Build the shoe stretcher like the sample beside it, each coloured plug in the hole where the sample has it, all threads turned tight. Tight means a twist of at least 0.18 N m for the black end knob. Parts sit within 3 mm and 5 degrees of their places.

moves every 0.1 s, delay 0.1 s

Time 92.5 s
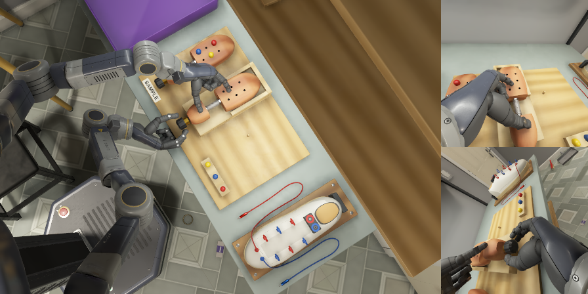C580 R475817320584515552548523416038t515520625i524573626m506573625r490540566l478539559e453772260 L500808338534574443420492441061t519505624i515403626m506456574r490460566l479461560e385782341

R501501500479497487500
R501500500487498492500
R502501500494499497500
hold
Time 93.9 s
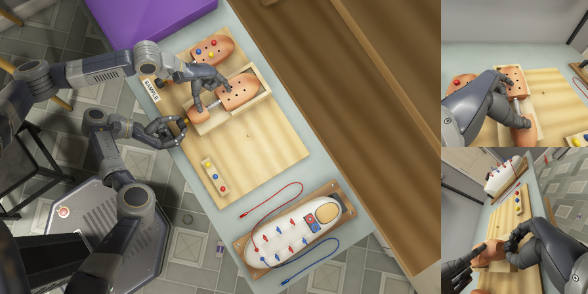C580 R475817320584515552541543420026t515527624i524567626m506567625r490540564l479539557e454771259 L500808338534574442420491441061t519505624i515403625m506456574r490460566l479461560e385782341

R501501500537507523500i499496499m500499500r500500497l500500498
R501501500539508523500t502505499m500498500l500500498 Li498498499
R501500500540508524500t502507499r500500497l500500498
R501500500541507525500t502508498i500496499m500498499l500501498
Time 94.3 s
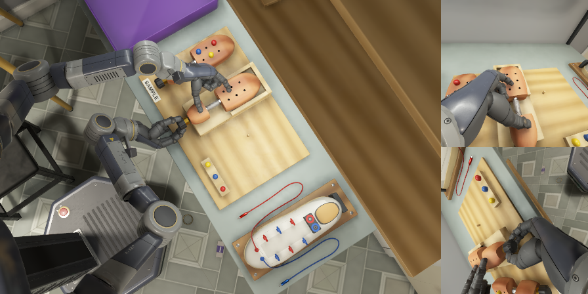C580 R475817320584515551510590457026t514526624i524567626m506567625r490540561l479539555e467775249 L500808338534574442420491441061t519505624i515402625m506456574r490460566l479461560e385782341

R501501500541507525500t502509498i500495499m500497499r500501497l501501498
R501501500539507524500l500501498
R500501500537507522500i499494498l500501498
R500502501534506520500r499501499
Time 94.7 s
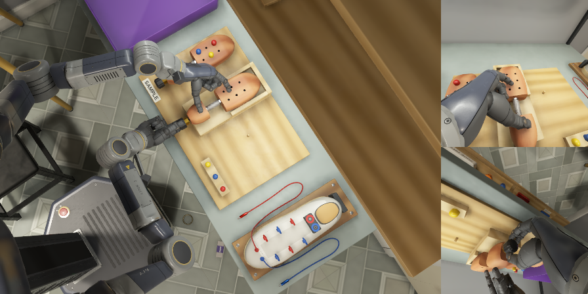C580 R475817320584516551472594518025t514527624i524567626m506567625r491541558l479541552e474785229 L500808338534574443420491441061t519505624i515402625m506456574r490460566l479461560e385782341

R500502501530505519500
R500502500527504517500
R500501501524504514500t503508498r500501499l500501499e478516468
R499501501518503510500
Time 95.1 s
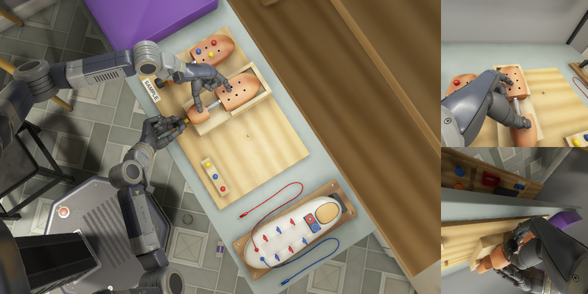C580 R475817320584516551452566558025t514527624i524567625m506566624r490542557l478541551e467796210 L500808338534574443420491441061t519505624i515402625m506456574r490460566l479461560e385782341

R499502501511501507500t503506499i499495499m500499500r500501499 Li498499500
R500502501505500503500t502504499r500501500
R500502501501500501500t502506499l500499501
Rt502505499i499496499r500500501
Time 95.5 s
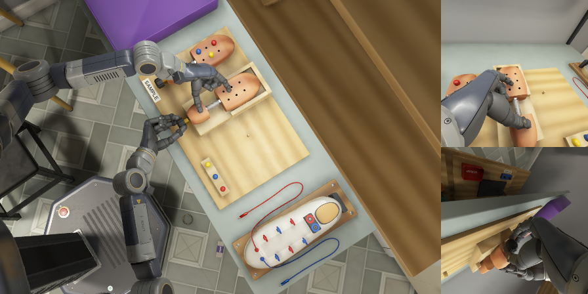C580 R475817320584515552449552568026t515526624i524567625m506566625r490543556l478542551e461799203 L500808338534574443420492441061t519505624i515403625m506456574r490460566l479461560e385781341

hold
R500501500499500500500t501504499i499497499
R500501500496499498500t500501500i500499500
R500501501491498495500t500499500i500501500m500501500r500500499
R500502501484497490500t500498500i500502500m500502500
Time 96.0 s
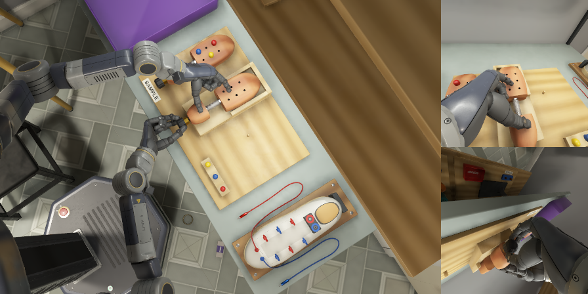C580 R475817320584515552449555566026t515526624i524567626m506566625r490542557l478541552e462799204 L500808338534574443420492441061t519505624i515403625m506456574r490460566l479461560e385782341

R501502500477496486500t500497500i500503500m500504500
R501501500472495484500t500497500i500504500m500504500
R501501501470495482500i500504500m500503500r500500501 Li499499500
R501501501467494480500m500502500r500499502l500500502
